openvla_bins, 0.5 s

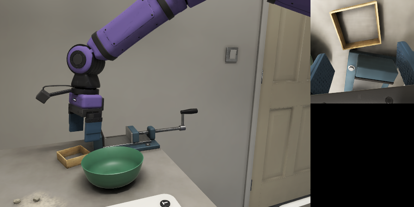R -193 75 586, -8 99 13, -66 -15 74, 94. Camera 1176, 0 -98 -21

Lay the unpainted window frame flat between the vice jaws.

123 136 124 128 128 128 232
